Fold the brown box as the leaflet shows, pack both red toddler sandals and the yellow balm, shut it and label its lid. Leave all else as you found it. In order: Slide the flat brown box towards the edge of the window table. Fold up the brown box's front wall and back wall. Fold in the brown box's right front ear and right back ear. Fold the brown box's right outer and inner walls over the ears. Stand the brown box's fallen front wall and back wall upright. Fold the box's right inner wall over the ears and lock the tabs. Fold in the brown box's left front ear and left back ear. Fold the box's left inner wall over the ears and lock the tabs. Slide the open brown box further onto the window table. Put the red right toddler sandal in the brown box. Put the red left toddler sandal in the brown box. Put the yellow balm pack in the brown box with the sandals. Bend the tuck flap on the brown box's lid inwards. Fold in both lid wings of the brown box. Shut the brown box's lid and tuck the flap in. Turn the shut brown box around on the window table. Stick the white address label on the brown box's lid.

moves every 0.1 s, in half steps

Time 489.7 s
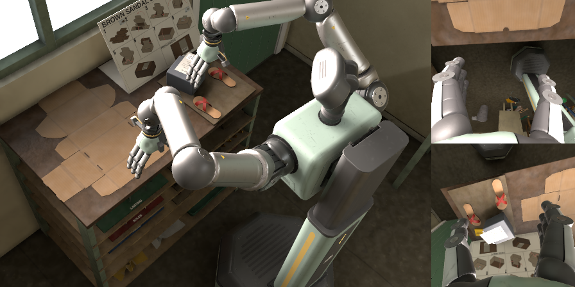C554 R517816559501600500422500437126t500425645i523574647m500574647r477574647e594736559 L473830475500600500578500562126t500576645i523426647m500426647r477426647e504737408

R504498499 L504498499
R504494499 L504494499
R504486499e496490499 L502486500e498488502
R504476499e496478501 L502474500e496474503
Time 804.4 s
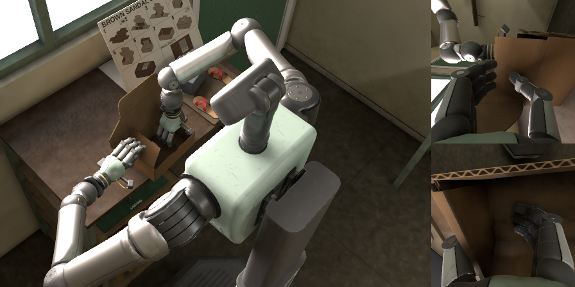C554 R488868525504600504438505422053t500458645i523527645m500529645r477528645e543761551 L459840489563502578498600498023t500521645i523481646m500480646r477480647e427803362

L497528497474500521500t500501500
L499528496475500520500
L500530497474500521500
L501532499474500521500t500505501
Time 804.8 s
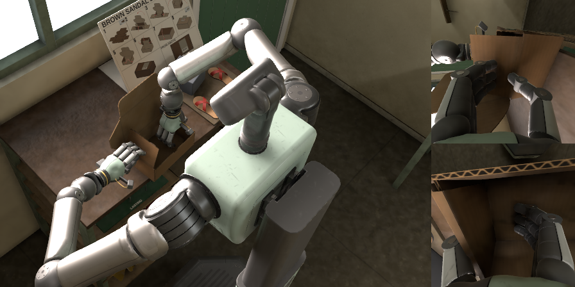C554 R488868525504600504438505422053t500458645i523527645m500529645r477528645e543761551 L458847488559530574481595477018t500516643i523481646m500480646r477480647e423797362

L503532500474500521500t500508502
L504516504472500523500t500504501
L507504507471500524500t500501500
L508500509468500524500t500499500
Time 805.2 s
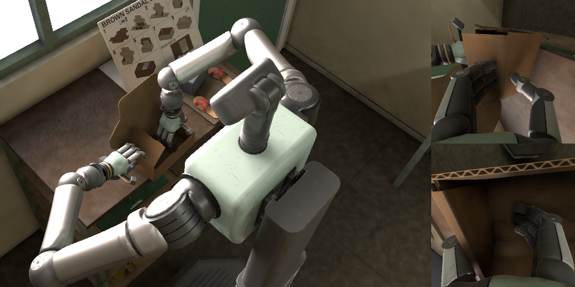C554 R488868525504600504438505422053t500458645i523527645m500529645r477528645e543761551 L458852488552554566466584458025t500523645i523480646m500480646r477480647e419794367

L509502510468500524500
L509504510468500524500
L510504508468500524500
L508504506472500523500
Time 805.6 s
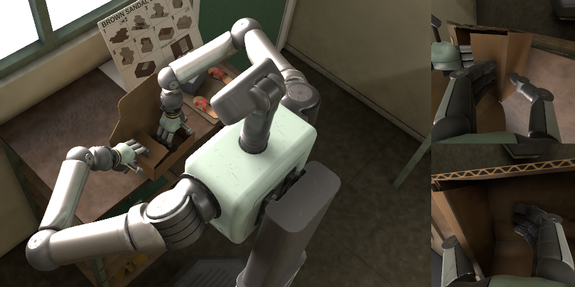C554 R488868525504600504438505422053t500458645i523527645m500529645r477528645e543761551 L459852489541576551452565441025t500522645i523479646m500479646r477479647e416790380

L505504506476500519500i500501501m500501501
L506504503478500517500
L506504503478500517500i500502500
L506506503478500517500m500503500r500502500
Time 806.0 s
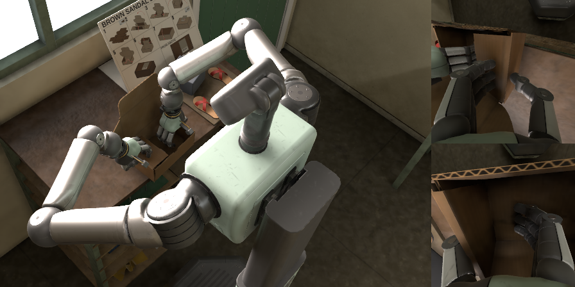C554 R488868525504600504438505422053t500458645i523527645m500529645r477528645e543761551 L460853490529588538445548432025t500522645i523478648m500478648r477479647e415787394

L505504506479500516500i500503499m500503499e504474572
L505504506478500515500i500503499e505464577
L504506504478500517500i500503499e508460577
L506508503478500517500m500502499e511454577
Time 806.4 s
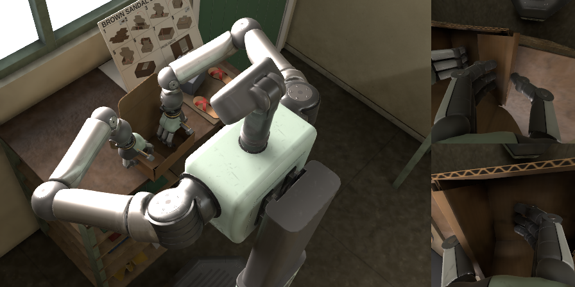C554 R488868525504600504438505422053t500458645i523527645m500529645r477528645e543761550 L460854491520595525441532426024t500522645i523480647m500480647r477480647e416780409

L504508502478498517500t500499500r500501499e515452576
L503508503479500516500e521452576
L504512502479500516500r500502500e526456573
L500522500479500516500t500495498i500503499m500503499r500503499e531466567
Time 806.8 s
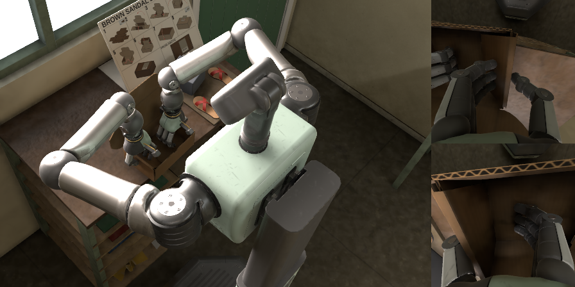C554 R488868525504600504438505422053t500458645i523527645m500529645r477528645e543761551 L461856491506600508438510422025t500523645i523480647m500480647r477480646e420769425

L499530499484500515500t500494498e533474560
R504516496 L497522497491500508500r500504499e518484532
L497508494e505488512
L496500493t500497499i500503499m500503499e499488501
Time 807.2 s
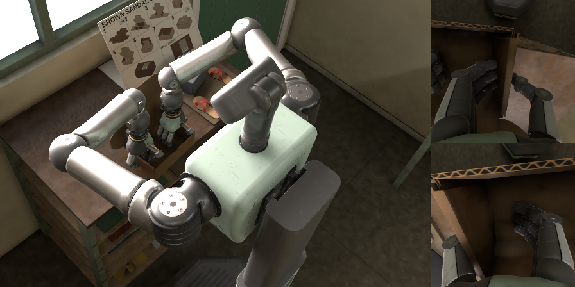C554 R488868525503600504438505422053t500458645i523527645m500529645r477528645e543761551 L460860491499600500437500422019t500518644i523481646m500481646r477482646e424765433

Rt500501500 Lt500496499m500504499r500504499e499486501
L497500494t500496499i500504499
L496500493t500496499m500504499r500505499e499486501
Lt500495499i500505499m500505499r500506499
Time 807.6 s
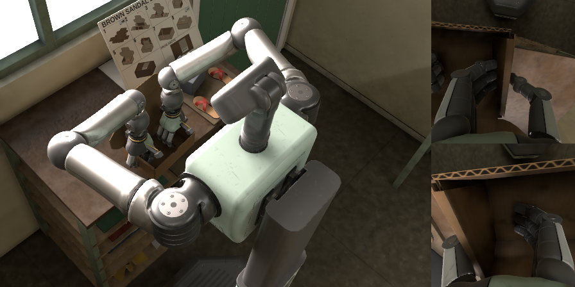C554 R488868525503600504438505422053t500458645i523527645m500529645r477528645e543761550 L460860491500600500437500422016t500516643i523481646m500482646r477482646e424761433

Li500506499m500506499
Lt500495498r500507498
Lt500494497i500507498m500507498
Lr500508498
Lt500494498
Lt500492497i500508497m500508497r500509497
L497504494m500509498
L496506493t500491496i500509497e501492504
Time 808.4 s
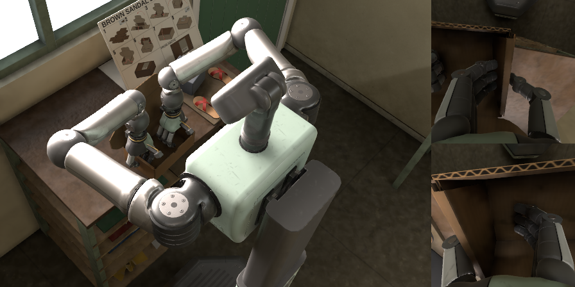C554 R488868525503600504438505422053t500458645i523527645m500529645r477528645e543761550 L460860491500600501437500422015t500515643i523482646m500482646r477483646e424761433

L498508491499498501500t500490496m500509498r500509497e503486506
L498508491t500489496m500510497r500510497e504490507
L498508491t500488495
Lt500487494i500509497m500511496r500511496
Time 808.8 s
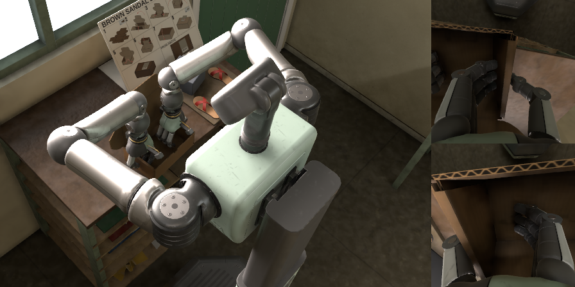C554 R488868525503600504438505422053t500459645i523527645m500529645r477528645e543761550 L460861490499600501438500422015t500515643i523482646m500482646r477482646e424758434

hold
Lt500485493i500510497r500512496
hold
Lt500484493i500511497m500512496
Lt500483492r500513496
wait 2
L496516493
L496524493
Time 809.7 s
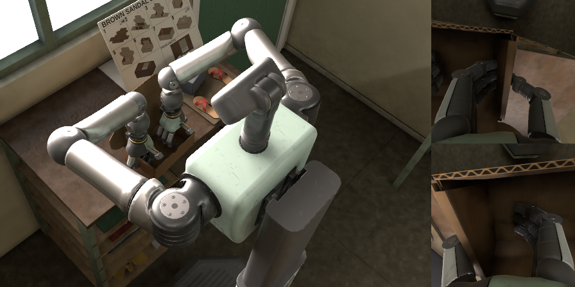C554 R488868525503600504438505422053t500459645i523527645m500529645r477528645e543761550 L460862490500600501438500422016t500515643i523482646m500482646r477482647e424759434

L496526490
L495526491i500513496m500514495r500514495
L496526493
L497522494t500484493i500513496m500514495r500514495
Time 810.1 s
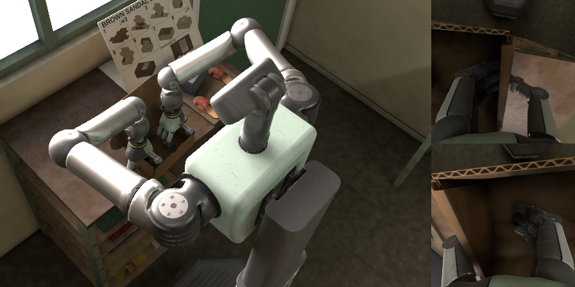C554 R488868525503600504438505422053t500459645i523527645m500529645r477528645e543761550 L459867489499600500438499421004t500510641i523488645m500488644r477487645e424762434

L501512499m500510497
hold
Lr500510497
Lt500485493i500509497
hold
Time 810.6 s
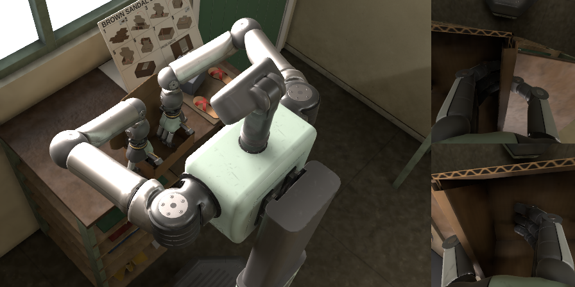C554 R488868525503600504438505422053t500459645i523527645m500529645r477528645e543761550 L460868489499600500438499422004t500510642i523489645m500489645r477488645e425763435

hold
L499500499
Lt500484492i500510496m500510496r500511496
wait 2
L499490499508500509500
L497482500515500519500
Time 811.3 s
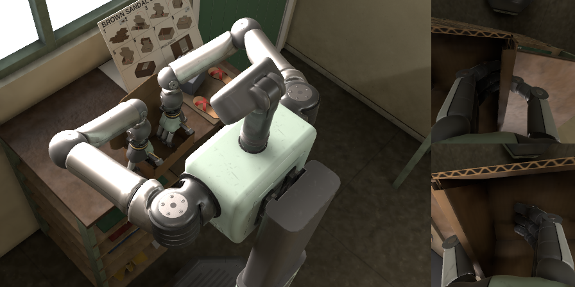C554 R488868525503600504438505422053t500459645i523527645m500529645r477528645e543761550 L459868489497600502438500422004t500510642i523489645m500489645r477489645e424763434

L497482500519500524500
L499482499519500524500
L499482499519498524500
L497484500517498525500e515486522
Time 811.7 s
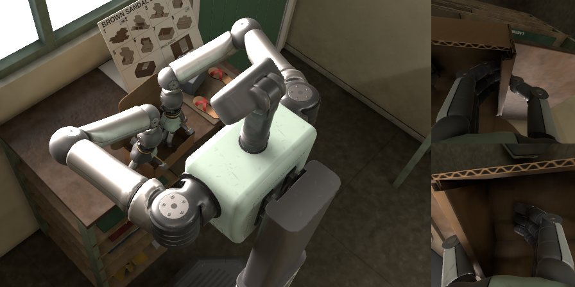C554 R488868525504600504438505422053t500459645i523527645m500529645r477528645e543761550 L459863490477596518439500421004t500510642i523489645m500488645r477488646e425760435

L497484500517500525500e520482528
L499482501517500525500e525478534
L499484501516500523500e535474541
L497484500516502523500e543466547
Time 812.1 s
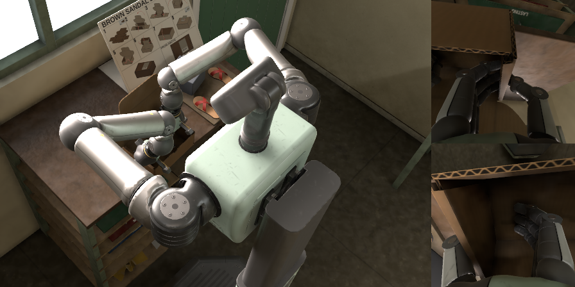C554 R488868525503600504438505422053t500459645i523527645m500529645r477528645e543761550 L458859491461587530438499421004t500510642i523489645m500489645r477489646e431755443

L499486499517502525500e554472553
L497484500517502525500e564474558
L497486500517502525500e574482557
L497484500517500525500e585488558
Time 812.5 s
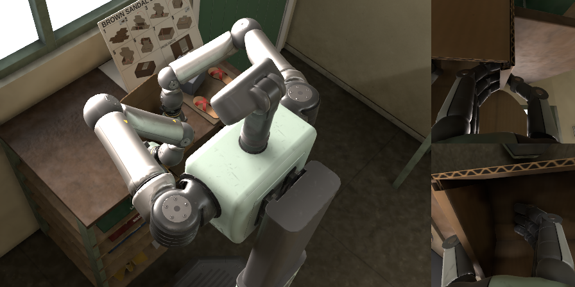C554 R488868525503600504438505422053t500459645i523527645m500529645r477528645e543761551 L457856492448575541437499423004t500510642i523488645m500489645r477489646e445749454

L497486500516500523500e592492554
L496488501515502522500t500484492i500512495m500510497r500507498e596490545
L496492501509502513500e564494528
L497496500i500513495r500503499
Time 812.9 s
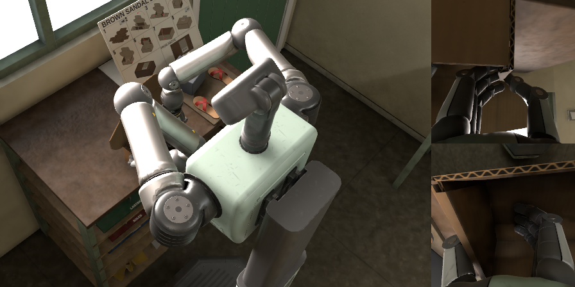C554 R488868525503600504438505422053t500459645i523527645m500529645r477528645e543761550 L456853493439562549436498423004t500510642i523488645m500488646r477497643e463747464

Lm500512496r500503499
hold
Li500515494m500513495
L501500499499500501500
